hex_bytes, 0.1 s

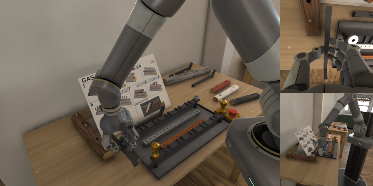R -103 564 517, 5 100 3, 81 -6 59, 7, tips 0 -16 175, 30 14 178, 0 15 177, -30 15 178. Base. Camera 644, -3 54 84, 100 6 0

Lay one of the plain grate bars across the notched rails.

7DB86E6BA800800800FFF800800800800800800800800800800800800800800800
